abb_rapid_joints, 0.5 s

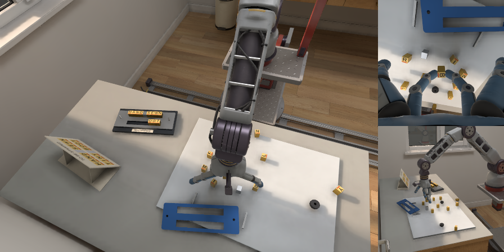R joints -5 43 88 0 50 77, 915 58 85, 0 0 -100, 32 -95 0, 126, tips 18 -98 131, 18 104 128, -18 15 149, -18 -14 149. Torso joints 386. Camera 1184 109 758, -50 -29 -82, -39 92 -8
MoveAbsJ [-5.4,42.7,88.0,-0.1,49.6,76.6], vmax, fine, tool0;
g_MoveTo 126.1;
Set_thumb [18.4,-98.3,130.6];
Set_index [18.4,103.5,128.0];
Set_middle [-18.4,15.1,149.0];
Set_ring [-18.4,-14.4,149.0];
Set_torso [386.3];

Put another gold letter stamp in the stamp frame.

MoveAbsJ [5.6,38.9,95.5,0.0,45.8,91.8], vmax, fine, tool0;
Set_index [18.4,103.5,128.6];
Set_middle [-18.4,3.7,145.3];
Set_ring [-18.4,-2.9,145.2];
